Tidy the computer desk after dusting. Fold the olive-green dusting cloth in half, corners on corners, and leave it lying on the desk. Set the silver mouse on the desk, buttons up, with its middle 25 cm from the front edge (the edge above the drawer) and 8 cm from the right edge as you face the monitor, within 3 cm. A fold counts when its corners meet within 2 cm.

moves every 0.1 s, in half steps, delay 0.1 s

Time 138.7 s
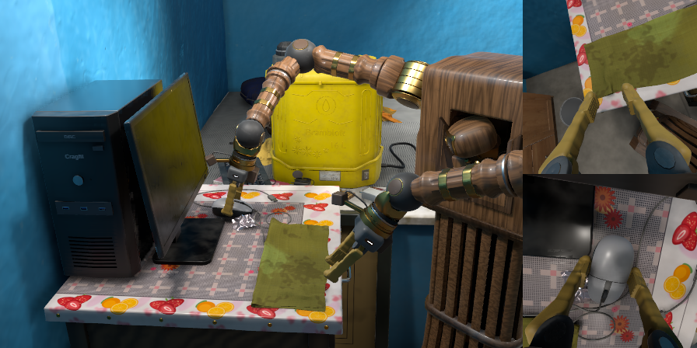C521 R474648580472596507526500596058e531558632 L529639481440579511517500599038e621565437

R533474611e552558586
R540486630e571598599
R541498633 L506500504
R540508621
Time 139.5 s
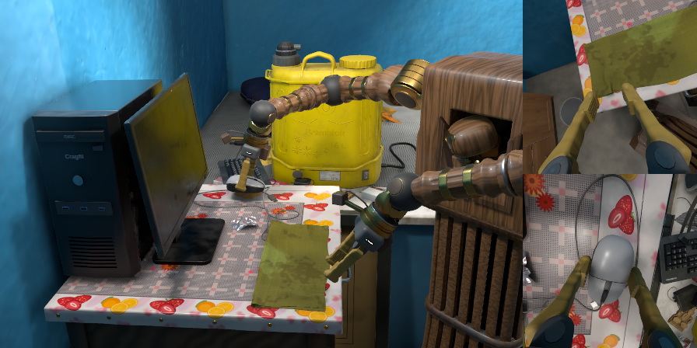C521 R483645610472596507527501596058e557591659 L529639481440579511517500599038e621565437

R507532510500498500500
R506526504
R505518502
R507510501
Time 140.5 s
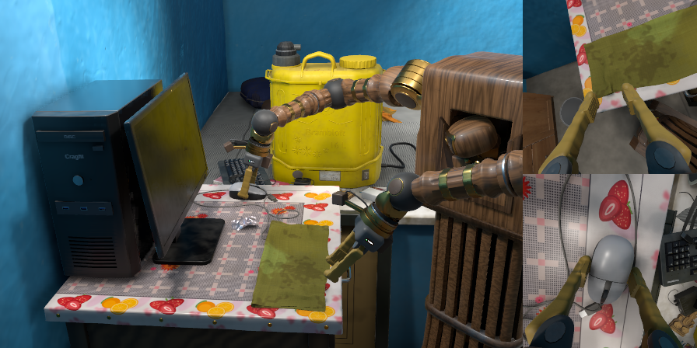C521 R483652612472596508527500596058e559593659 L529639481440579511517500599038e621565437

hold
hold
hold
R504498500
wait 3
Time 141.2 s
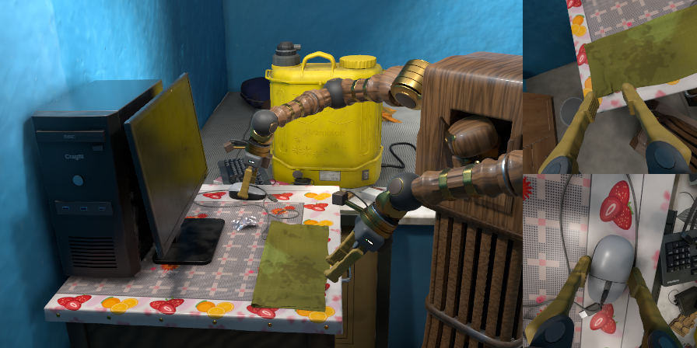C521 R483652612472596508527500596058e558592659 L529639481440579511517500599038e621565437

R506498499500500500517
hold
hold
hold
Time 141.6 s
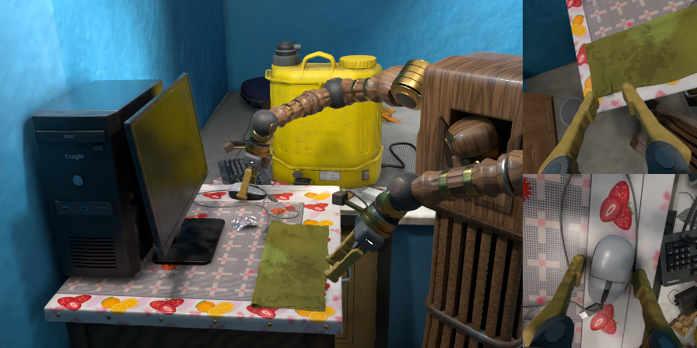C521 R483652612472596508527500596075e558592659 L529639481440579511517500599038e621565437

R506484499
R508456498
R516426492498498501500
R530402484
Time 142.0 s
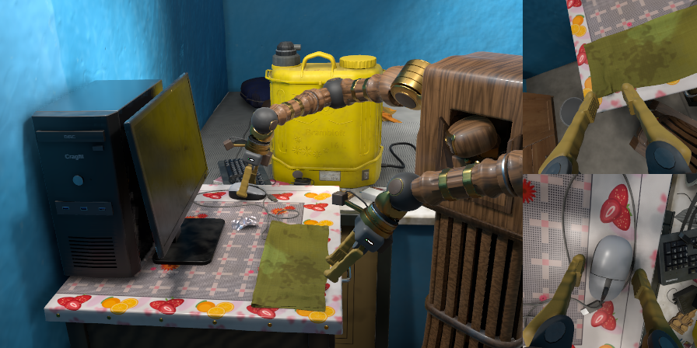C521 R483649612472596508527500596075e558592659 L529639481440579511517500599038e621565437

R544394472
R556398464
R558412464
R551434471
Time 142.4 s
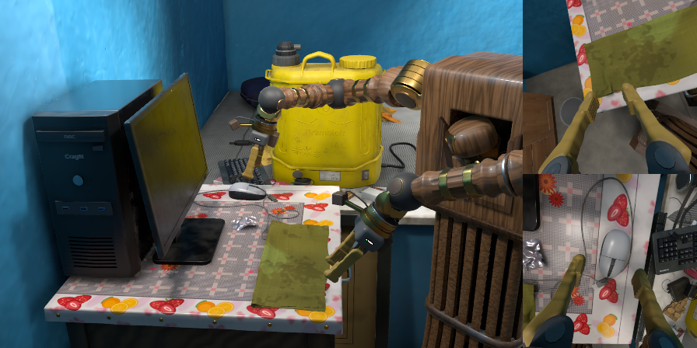C521 R489633608471595508527501596075e559593660 L529639481440579511517500599038e621565437

R537456480
R522476490
hold
hold
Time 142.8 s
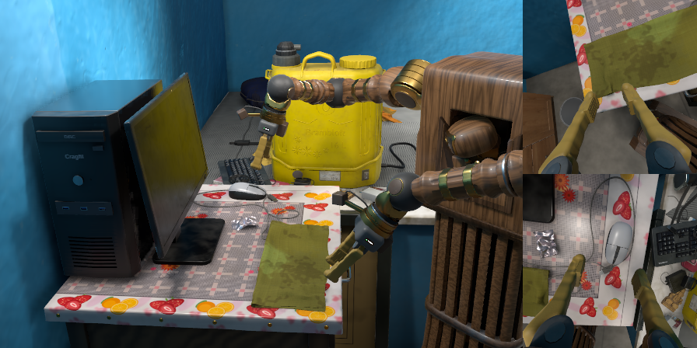C521 R494626604471595508526500596075e558592660 L529639481440579511517500599038e621565437

hold
hold
hold
hold
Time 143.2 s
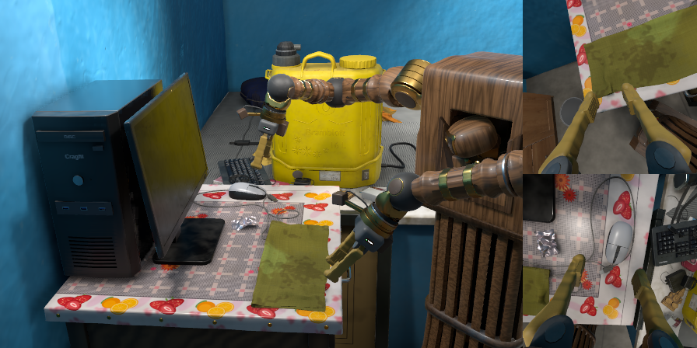C521 R494626604471596508526500596075e558592659 L529639481440579511517500599038e621565437

hold
hold
hold
hold
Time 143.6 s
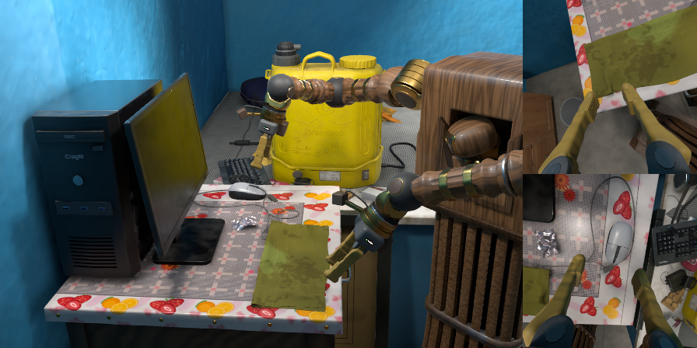C521 R494626604471596508526500596075e558592659 L529639481440579511517500599038e621565437

done
